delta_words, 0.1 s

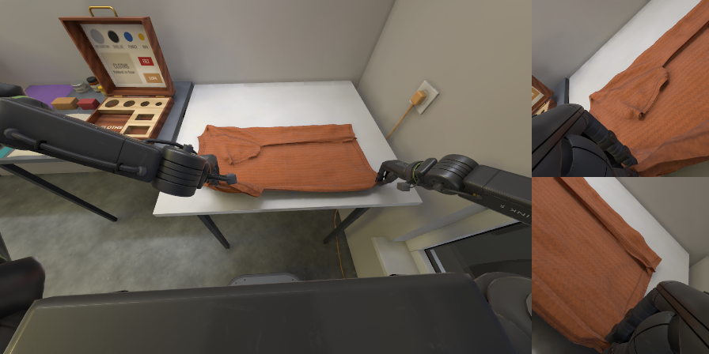R 380 499 316, -1 100 0, -15 0 99, 0, tips 13 31 106, 17 44 106, 3 43 106, -11 39 102, -23 40 92. L -140 412 267, 0 100 0, 11 0 -99, 0, tips 13 -31 106, 19 -43 106, 4 -42 106, -10 -38 102, -23 -40 92. Base. Head -3 56. Camera 1324, 0 83 56, 100 0 0

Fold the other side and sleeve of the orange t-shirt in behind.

R up 8 away 5 cw 1t502523491i499487495m500494497r500499500l500500500 L up 23 away 1 cw 1t502478491i498511495m500506497r500500500l500500500
